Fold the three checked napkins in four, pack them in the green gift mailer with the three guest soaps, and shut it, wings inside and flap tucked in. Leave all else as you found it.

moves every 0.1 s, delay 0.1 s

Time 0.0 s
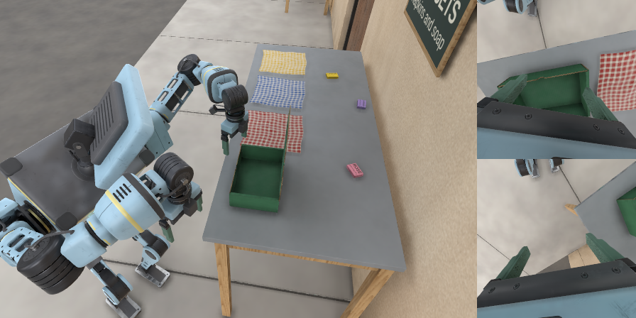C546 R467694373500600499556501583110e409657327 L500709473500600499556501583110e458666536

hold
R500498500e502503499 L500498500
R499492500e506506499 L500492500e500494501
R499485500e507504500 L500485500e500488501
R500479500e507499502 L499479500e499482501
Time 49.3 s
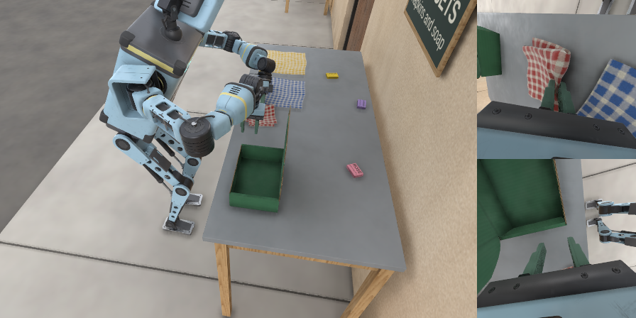C546 R515714497500600500401500517044e473663432 L532742574489575434512567574009e491700672

hold
L500498501500500500508
L501494505
L502489509
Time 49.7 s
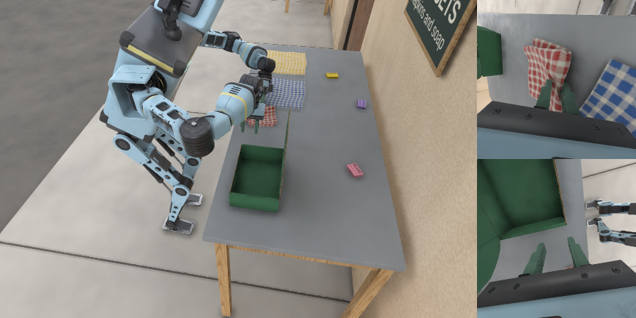C546 R515714497500600500401500517044e473663432 L532741575489574434512567573020e491700673

L502486511
L502485511501501500504
L501486507504505497500
L502487502506508494503
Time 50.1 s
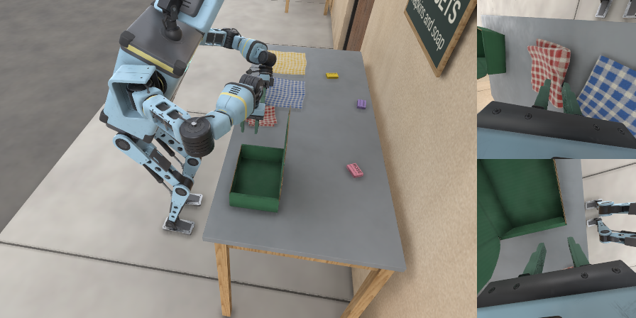C546 R515714497500600500401500517044e473663432 L533735579489575435514566574024e490697675

L503488498507509493500
L504489497508510493503
L505489497508510493500
L506490497508509493503
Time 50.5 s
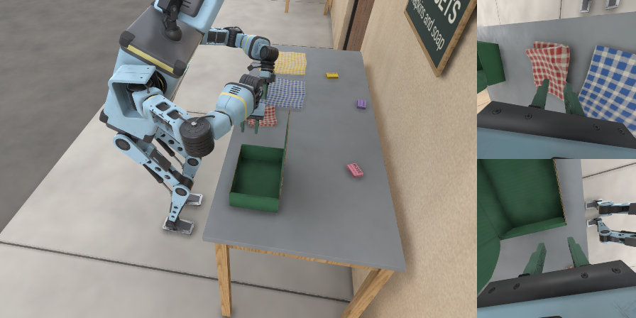C546 R515714497500600500401500517044e473663432 L535730579489583446532555577030e495693672

L507491496508509493500
L507491495508510493503
R501500501 L506493495508510492500
L506494495507510493500
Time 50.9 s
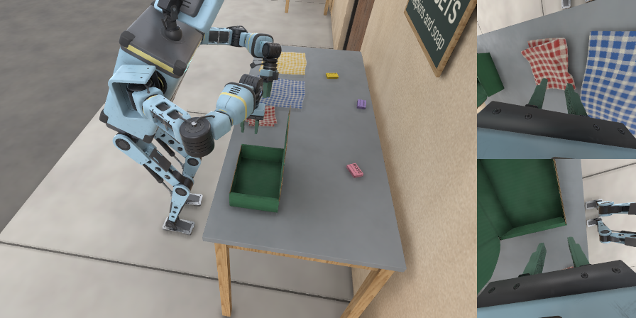C546 R515714497500600500401500517044e473663432 L538726577491590458548541577036e501690666

R502501502 L505495495506512494500e511491487
R504502504 L504496495505515495500e511491487
R506502505 L504497494504516496500
R507502505 L503497493504516497503
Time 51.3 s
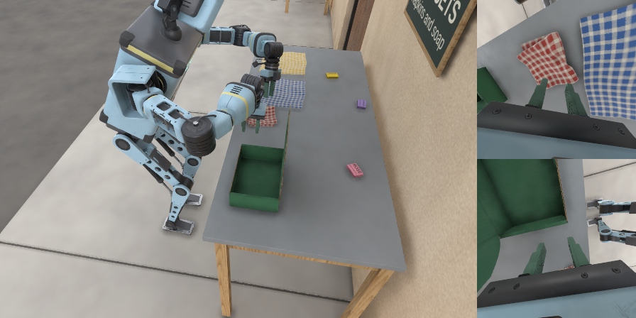C546 R517714498500600500401500517044e474664433 L540724575492594468567529569036e506687660

R508502506 L504496493504516496500
R509503508 L503497493504516496500
R510503509 L503497493504516496500
R511503509 L504497492505516496500
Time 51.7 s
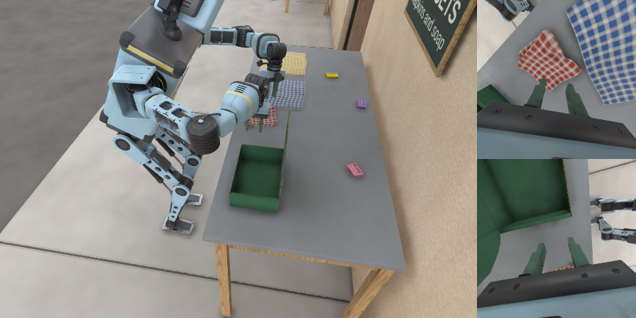C546 R520715501500600500401500517044e477664436 L541722572491597476583521551039e510685654

R511504510 L504497491505516496500
R512504510 L504498491504516496503
R513504511 L504498491504516496500
R514504512 L503498491504516496500
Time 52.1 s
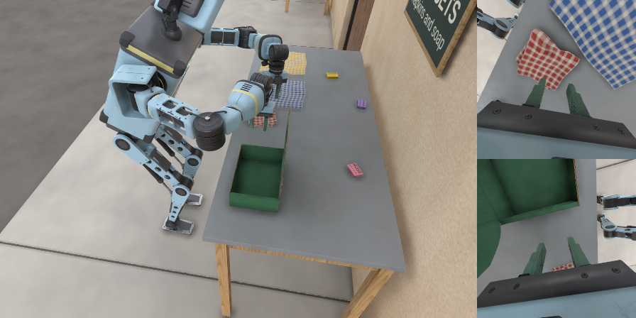C546 R525717505500600500401500517044e481665441 L543721568492598485595512530042e514683646

R515504512 L503499490504516496500
R515505513e510499514 L504499490505516496500
R515505513 L504498489504515496500
R516505513 L503499489504515496503
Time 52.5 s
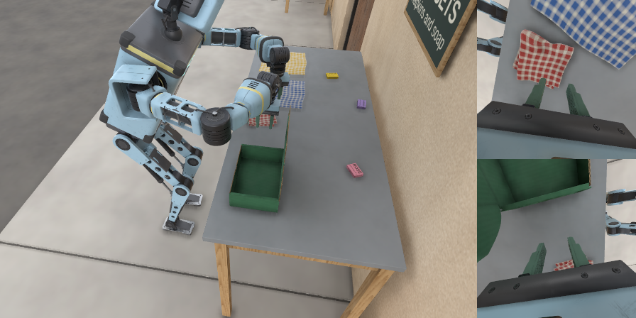C546 R532719511500600500401500517044e486666448 L545720564495600493600505507042e517680638

R516505514 L503499489504516496500
R515505513 L503499489504515497500e504491484
R509503507 L502500493503509498500
R503501502
